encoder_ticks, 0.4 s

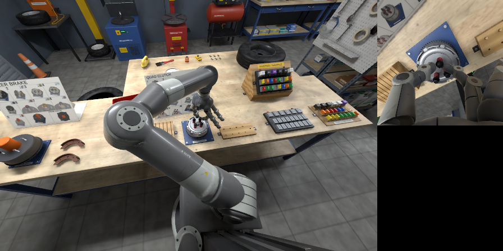R joints -72 57 -91 118 33 91 50, 508 60 133, 0 1 -100, -49 -87 0, 17, tips 0 -21 176, 30 125 157, 0 19 178, -30 125 157. Torso joints 746. Camera 13 154 745, 58 -2 -82, -4 -100 0
1234,2696,1011,3385,2420,3087,2615,17,0,-21,176,30,125,157,0,19,178,-30,125,157,746

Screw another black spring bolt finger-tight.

1237,2712,1015,3389,2436,3087,2609,6,0,-15,175,30,124,158,0,11,176,-30,123,158,747
